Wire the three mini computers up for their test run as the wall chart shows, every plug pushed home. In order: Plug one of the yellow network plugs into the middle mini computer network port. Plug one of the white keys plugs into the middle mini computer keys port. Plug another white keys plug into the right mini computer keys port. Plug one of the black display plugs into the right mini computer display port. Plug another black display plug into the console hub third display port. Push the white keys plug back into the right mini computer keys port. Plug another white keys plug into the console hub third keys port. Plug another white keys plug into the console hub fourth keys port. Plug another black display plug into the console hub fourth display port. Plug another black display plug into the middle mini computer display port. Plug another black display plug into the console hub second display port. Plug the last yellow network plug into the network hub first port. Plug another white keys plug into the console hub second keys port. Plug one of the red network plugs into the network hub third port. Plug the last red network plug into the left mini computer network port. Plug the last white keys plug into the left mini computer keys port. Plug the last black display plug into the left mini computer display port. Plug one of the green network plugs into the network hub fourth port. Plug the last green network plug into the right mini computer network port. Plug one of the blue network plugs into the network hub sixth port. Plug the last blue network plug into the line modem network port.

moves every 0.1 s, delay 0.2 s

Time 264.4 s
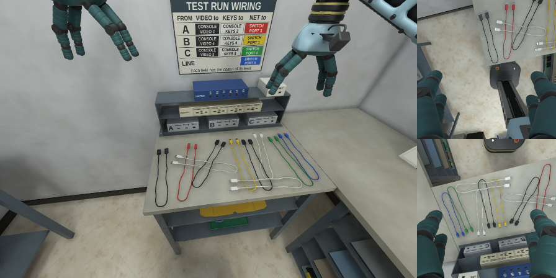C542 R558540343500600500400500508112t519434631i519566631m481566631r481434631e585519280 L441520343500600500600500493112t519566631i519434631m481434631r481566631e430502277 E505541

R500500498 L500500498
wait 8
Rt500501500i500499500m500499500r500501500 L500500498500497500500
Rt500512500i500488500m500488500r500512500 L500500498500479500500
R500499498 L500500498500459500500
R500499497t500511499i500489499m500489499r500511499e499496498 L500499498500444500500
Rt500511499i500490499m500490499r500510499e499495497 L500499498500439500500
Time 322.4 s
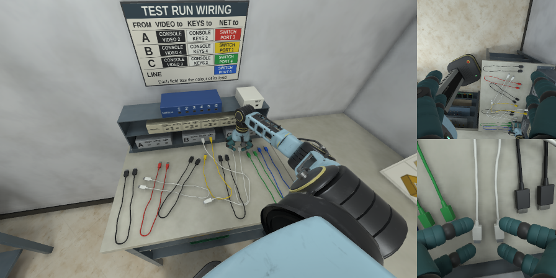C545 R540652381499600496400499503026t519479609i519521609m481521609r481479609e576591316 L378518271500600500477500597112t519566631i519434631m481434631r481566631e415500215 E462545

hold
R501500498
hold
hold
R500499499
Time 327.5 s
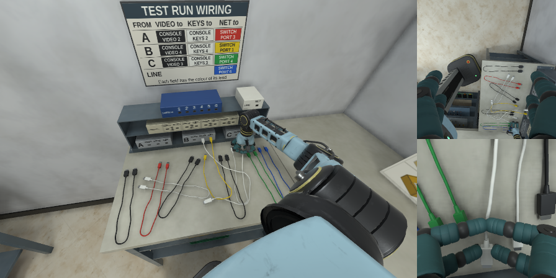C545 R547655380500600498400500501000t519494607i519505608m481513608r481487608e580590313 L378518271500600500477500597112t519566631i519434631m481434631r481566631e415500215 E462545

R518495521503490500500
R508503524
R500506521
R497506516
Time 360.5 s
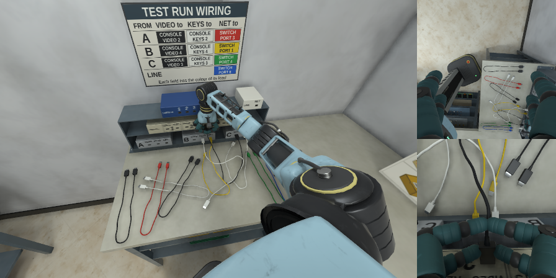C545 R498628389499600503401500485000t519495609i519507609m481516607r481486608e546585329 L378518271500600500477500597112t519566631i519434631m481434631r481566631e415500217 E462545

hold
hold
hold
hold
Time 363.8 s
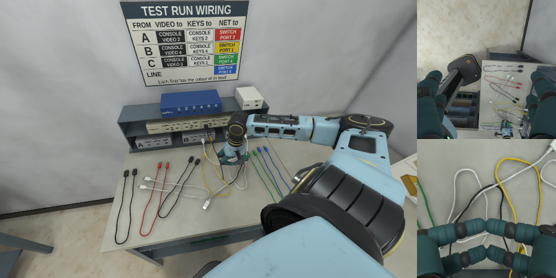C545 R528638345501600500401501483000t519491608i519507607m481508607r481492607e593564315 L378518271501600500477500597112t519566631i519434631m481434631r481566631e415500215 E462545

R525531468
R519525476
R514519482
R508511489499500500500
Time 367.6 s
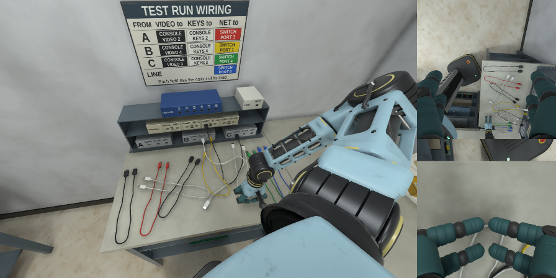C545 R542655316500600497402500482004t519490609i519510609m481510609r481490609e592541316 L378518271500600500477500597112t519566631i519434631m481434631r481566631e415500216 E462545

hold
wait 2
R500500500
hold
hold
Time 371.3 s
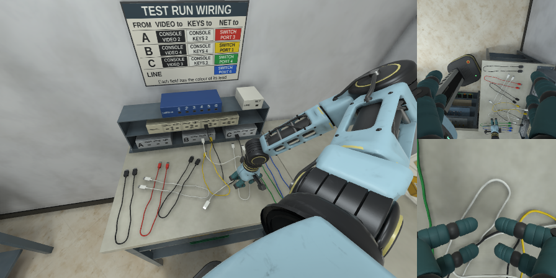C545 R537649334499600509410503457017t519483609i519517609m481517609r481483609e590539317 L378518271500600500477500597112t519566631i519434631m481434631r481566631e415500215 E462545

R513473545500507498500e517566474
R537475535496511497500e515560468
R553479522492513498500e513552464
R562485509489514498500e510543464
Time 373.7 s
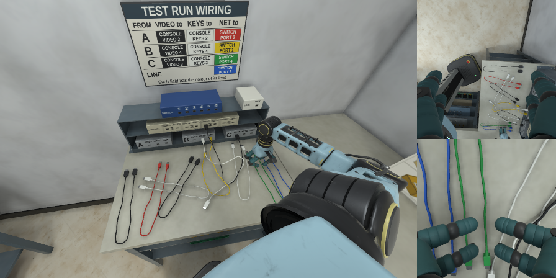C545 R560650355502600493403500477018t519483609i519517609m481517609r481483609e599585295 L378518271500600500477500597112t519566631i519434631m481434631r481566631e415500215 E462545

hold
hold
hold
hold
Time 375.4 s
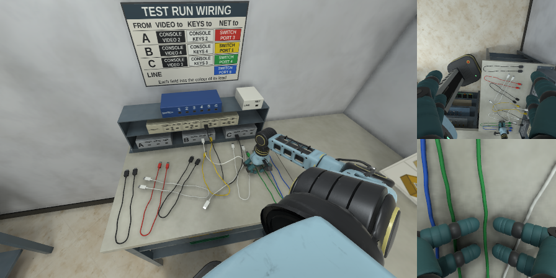C545 R560663356502600493402500478014t519485609i519515609m481514608r481485609e597588296 L378518271500600500477500597112t519566631i519434631m481434631r481566631e415500216 E462545

Rt500505500i500495500m500496501r500504501
Rt500505500i500495500m500496501r500504501
Rt500505500i500495500m500496501r500504501
Rt500505500i500495500m500496501r500504501
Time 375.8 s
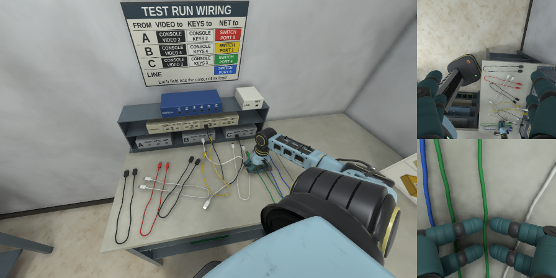C545 R560663356502600494402500478004t519490609i519511609m481510608r481489608e597588296 L378518271500600500477500597112t519566631i519434631m481434631r481566631e415500216 E462545

Rt500505500i500495500m500496501r500504501
Rt500505500i500494500m500496501r500504501
Rt500505499i500494499m500496501r500504501
Rt500505498i500493498m500495500r500505500
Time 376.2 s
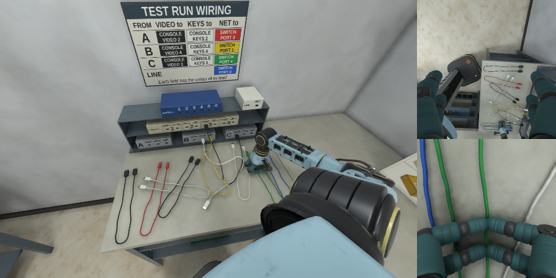C545 R560663356502600494402500478000t519494610i519507610m481507609r481493609e597588296 L378518271500600500477500597112t519566631i519434631m481434631r481566631e415500216 E462545

Rm500494499r500506499
Rt500503497i500496496m500498498r500502498
Rt500507494i500490491m500493494r500508494
R501504496t500511490i500485486m500487489r500513489
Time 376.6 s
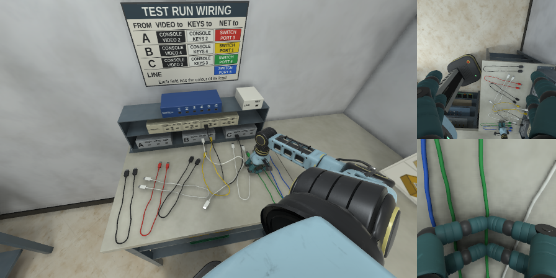C545 R560663356502600494402500478000t519495612i519506613m481506610r481493610e597588296 L378518271500600500477500597112t519566631i519434631m481434631r481566631e415500216 E462545

R502505492499499500500t500513488i500481482m500484486r500516486
R504505485i500482483
R506505477t500512489m500485487
R508504471r500515488
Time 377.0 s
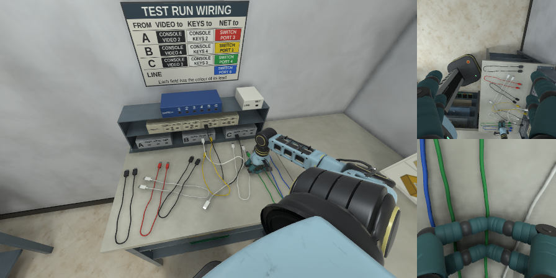C545 R560663355502600494403500478000t519496611i519506611m481505609r481494609e597588295 L378518271500600500477500597112t519566631i519434631m481434631r481566631e415500215 E462545

R508504469
R508504471i500482484
R506504476
R505504483
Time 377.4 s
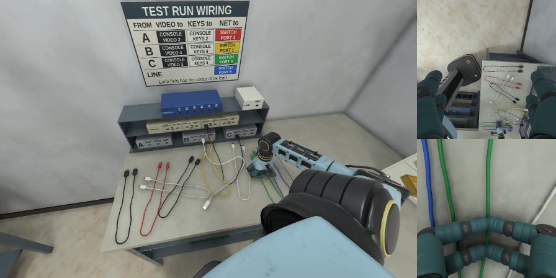C545 R562663348501600494403500477000t519496610i519506611m481505609r481494608e601588289 L378518271501600500477500597112t519566631i519434631m481434631r481566631e415500215 E462545

hold
R502504494
hold
hold
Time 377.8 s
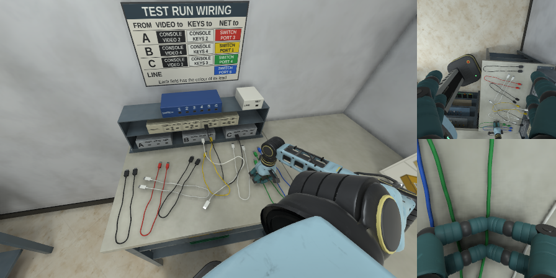C545 R564663342501600494403500477000t519496610i519506611m481505609r481494608e603587284 L378518271501600500477500597112t519566631i519434631m481434631r481566631e415500216 E462545

hold
hold
hold
hold
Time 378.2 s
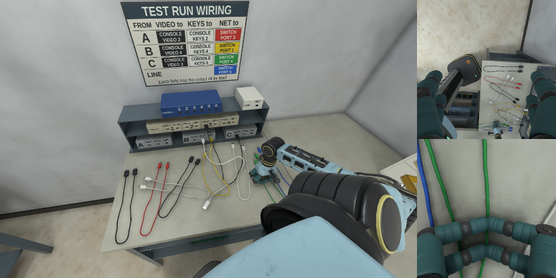C545 R564663342501600494403500477000t519496610i519506611m481505609r481494608e603587284 L378518271500600500477500597112t519566631i519434631m481434631r481566631e415500216 E462545

hold
hold
hold
R501500499500500500500
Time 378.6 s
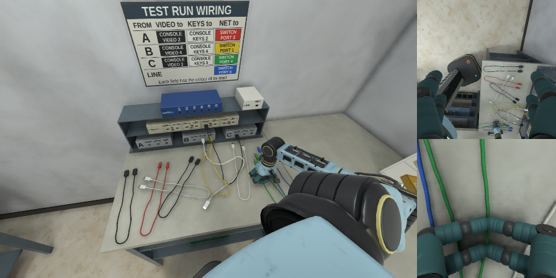C545 R564663342501600494403500477000t519496610i519506611m481505609r481494608e603587284 L378518271500600500477500597112t519566631i519434631m481434631r481566631e415500216 E462545

hold
hold
hold
R500499499
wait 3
R500500499
Rt500510490i500484485m500487488r500514488
Rt500501495i500494492m500496494r500504494
Rt500490498i500508497m500509499r500492499
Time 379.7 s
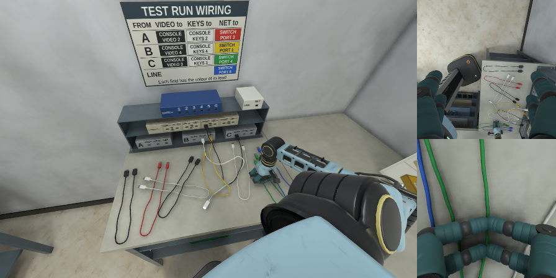C545 R563663342501600494403500477000t519496610i519506611m481505609r481494609e603587284 L378518271500600500477500597112t519566631i519434631m481434631r481566631e415500215 E462545

Rt500487499i500514499m500515500r500486500
Ri500514501m500515502r500486502
Rt500492501m500509501r500492501
Ri500504500m500506501r500495501
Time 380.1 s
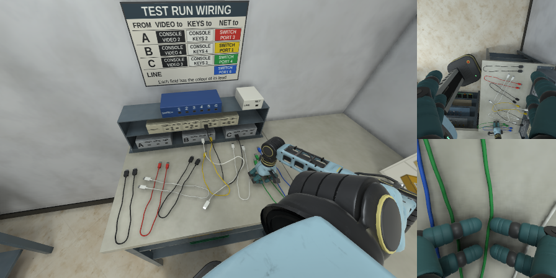C545 R563663342501600494403500477013t519485609i519514609m481514608r481485608e603587284 L378518271500600500477500597112t519566631i519434631m481434631r481566631e415500215 E462545

Rt500498500
Rr500497501
Rm500502501
R501501498
R501503495499500500500
R501502494r500499501
R501497494m500501501
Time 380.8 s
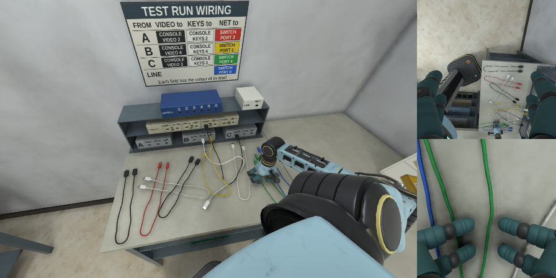C545 R563663342501600494403500477024t519480609i519520609m481521609r481479609e603587284 L378518271500600500477500597112t519566631i519434631m481434631r481566631e415500215 E462545

R501491496
R501484498m500500501
R500481499m500499500r500501500
R500482499
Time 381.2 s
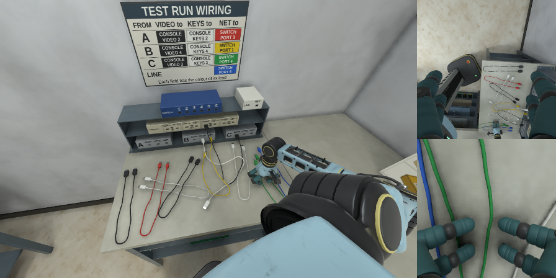C545 R564662341501600493403500477024t519480609i519520609m481522609r481478609e603587283 L378518271500600500477500597112t519566631i519434631m481434631r481566631e415500215 E462545

R500487499m500499500r500502500
R500493499499500499500
hold
hold
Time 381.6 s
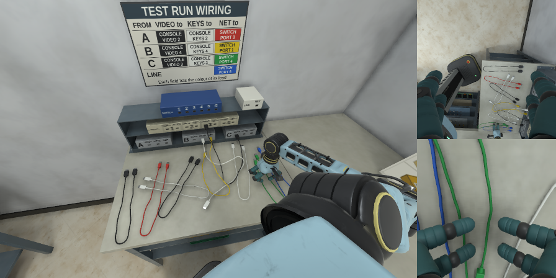C545 R564657341501600493403500477024t519480609i519520609m481521609r481479609e604585282 L378518271500600500477500597112t519566631i519434631m481434631r481566631e415500215 E462545

hold
Re498504498
Re495512494
Re491519491
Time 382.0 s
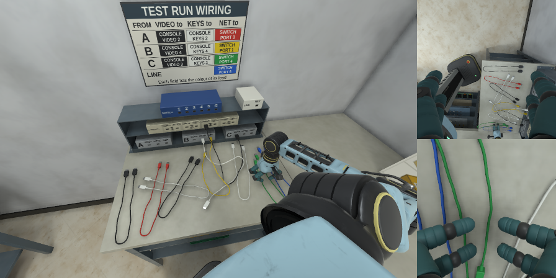C545 R564656341502600492403500477024t519480609i519520609m481521609r481480609e604585282 L378518271500600500477500597112t519566631i519434631m481434631r481566631e415500215 E462545

R500495499
R500489499
R499479502
R498471507
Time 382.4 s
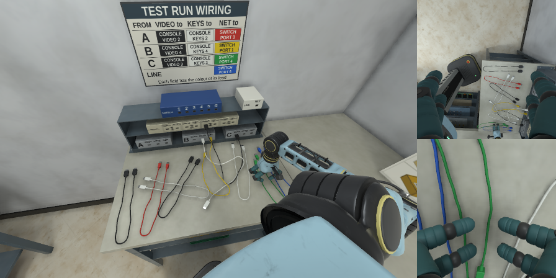C545 R564655341502600492403500477024t519480609i519520609m481521609r481480609e602589280 L378518271500600500477500597112t519566631i519434631m481434631r481566631e415500215 E462545

R496463517501501500500
R493459528
R491455540502502501500
R489453549502503501500
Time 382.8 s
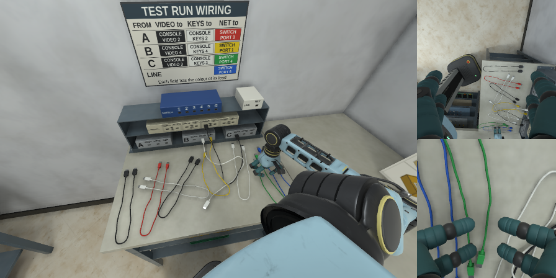C545 R563647343502600493403500477024t519480609i519520609m481521609r481480609e602589282 L378518271500600500477500597112t519566631i519434631m481434631r481566631e415500216 E462545

R486455557503503501500
R484461563503503501500
R485481563e478466555
R489506559502502500500e471482546
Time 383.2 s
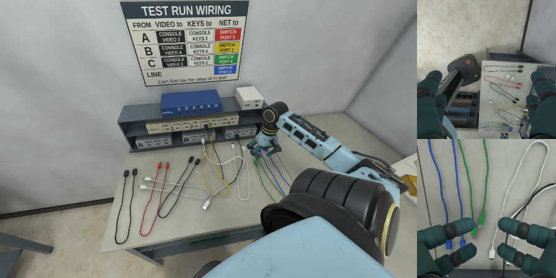C545 R559632359501600494402500480024t519480609i519520609m481521609r481480609e599583297 L378518271500600500477500597112t519566631i519434631m481434631r481566631e415500215 E462545

R493531546e469504531
R495548529e472520517
R496554514
R496551506
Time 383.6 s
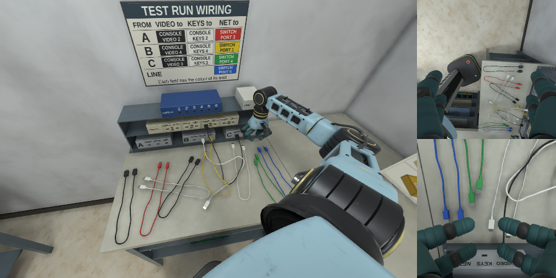C545 R555631379501600494402500482024t519480609i519520609m481521609r481480609e590575314 L378518271500600500477500597112t519566631i519434631m481434631r481566631e415500215 E462545

R497542503
R497532501
R498521500
hold
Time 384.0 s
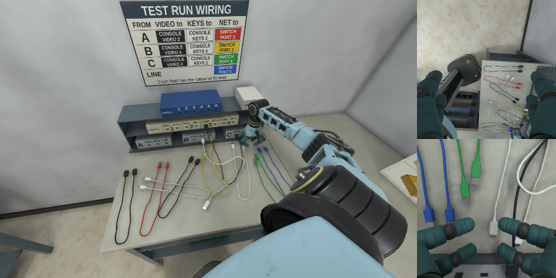C545 R554648384500600495402499483024t519480609i519520609m481521609r481480609e583583316 L378518271500600500477500597112t519566631i519434631m481434631r481566631e415500215 E462545

R499504498
R499501498501500500500
hold
hold
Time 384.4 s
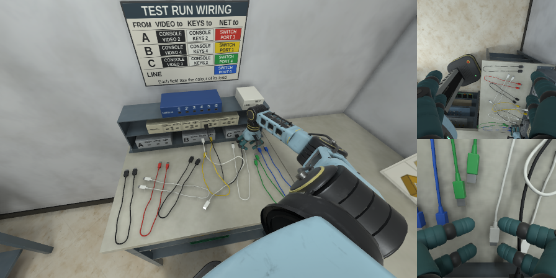C545 R554653384500600496402500482024t519480609i519520609m481521609r481480609e581585316 L378518271500600500477500597112t519566631i519434631m481434631r481566631e415500215 E462545

R500506497501501500500i500499500m500499500
R500512497
R498516496
R496516497
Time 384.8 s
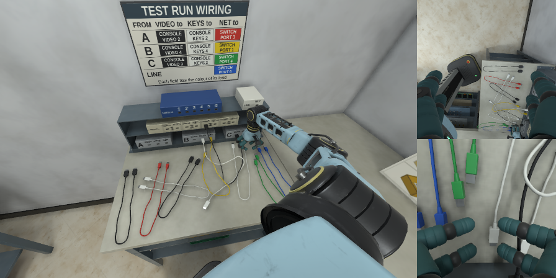C545 R553654384500600497401500483024t519480609i519520609m481520609r481480609e581586316 L378518271500600500477500597112t519566631i519434631m481434631r481566631e415500215 E462545

R493513497
R492510497
R493509497
R495509497
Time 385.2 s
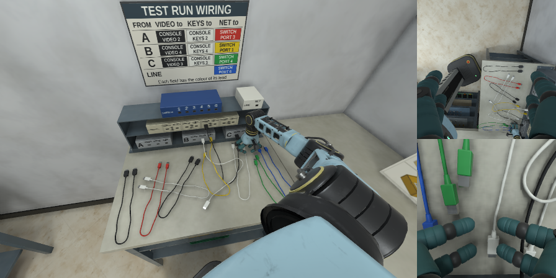C545 R552659384500600497401500483023t519480609i519519609m481520609r481480609e580588315 L378518271500600500477500597112t519566631i519434631m481434631r481566631e415500215 E462545

R497508498
R499506499
hold
hold
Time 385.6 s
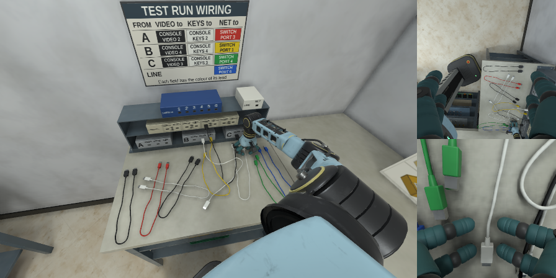C545 R550663383500600497401500483023t519480609i519519609m481519609r481480609e578590315 L378518271500600500477500597112t519566631i519434631m481434631r481566631e415500215 E462545

hold
Rt500505500i500495500m500496500r500505500
hold
Rt500505500i500495500m500496500
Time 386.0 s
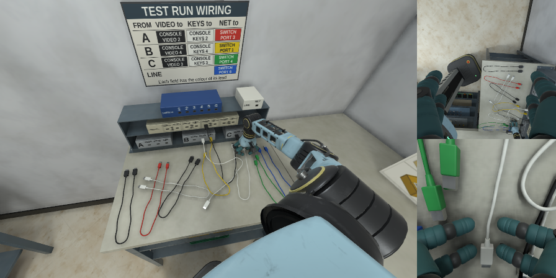C545 R550663384500600498401500483023t519480609i519519609m481519609r481481609e578590316 L378518271500600500477500597112t519566631i519434631m481434631r481566631e415500216 E462545

Rt500505500i500495500m500496501r500504501
Rt500505500i500495500m500501501r500499501
Rt500505500i500495500
Rt500505500i500495500
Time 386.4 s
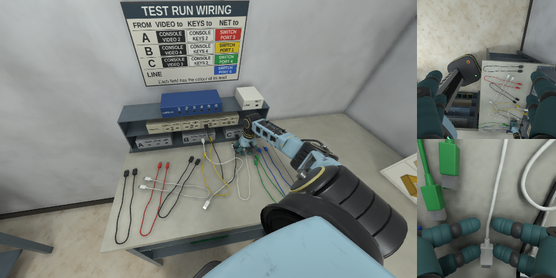C545 R550663384500600498401500483010t519487609i519513609m481515608r481485608e578590316 L378518271500600500477500597112t519566631i519434631m481434631r481566631e415500215 E462545

Rt500505500i500495500
Rt500505500i500495500
Rt500505500i500495500
Rt500505500i500495500
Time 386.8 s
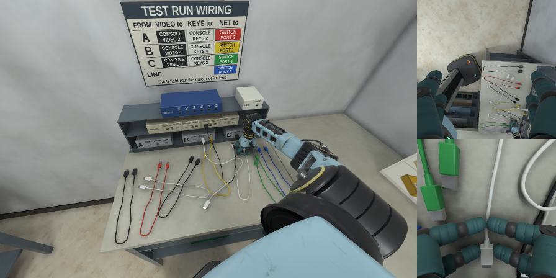C545 R550663384500600498401500483000t519493609i519508609m481515608r481485608e578590316 L378518271500600500477500597112t519566631i519434631m481434631r481566631e415500215 E462545

Rt500501499i500499499r500501500
Rt500506495i500491493m500492496r500508496
Rt500510491i500485487m500485490r500515490
Rt500513488i500481482m500482485r500518485
